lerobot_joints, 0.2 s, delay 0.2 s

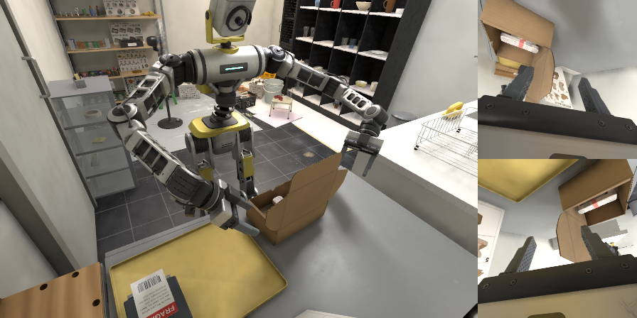R joints 71 44 -77 63 122 -59 -67, 593 -196 967, 24 71 -67, -94 33 1, 76. L joints 56 52 -56 79 108 -57 -56, 563 217 973, 33 -69 -64, 91 42 1, 76. Torso joints 460. Base. Camera 949 -432 1451, -72 40 -57, 47 88 2
{"right_j1.pos": 70.9, "right_j2.pos": 43.8, "right_j3.pos": -76.8, "right_j4.pos": 63.1, "right_j5.pos": 122.0, "right_j6.pos": -58.7, "right_j7.pos": -67.4, "right_grip.pos": 69, "left_j1.pos": 55.5, "left_j2.pos": 51.6, "left_j3.pos": -56.5, "left_j4.pos": 78.6, "left_j5.pos": 108.1, "left_j6.pos": -57.3, "left_j7.pos": -56.2, "left_grip.pos": 69, "t1.pos": 459.8, "forward.pos": 0.0, "left.pos": 0.0, "turn_left.pos": 0.0}

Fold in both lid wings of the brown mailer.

{"right_j1.pos": 71.1, "right_j2.pos": 39.1, "right_j3.pos": -74.3, "right_j4.pos": 52.4, "right_j5.pos": 124.9, "right_j6.pos": -66.0, "right_j7.pos": -77.3, "right_grip.pos": 69, "left_j1.pos": 55.3, "left_j2.pos": 51.5, "left_j3.pos": -56.6, "left_j4.pos": 78.9, "left_j5.pos": 107.7, "left_j6.pos": -56.5, "left_j7.pos": -55.5, "left_grip.pos": 69, "t1.pos": 459.7, "forward.pos": 0.0, "left.pos": 0.0, "turn_left.pos": 0.0}
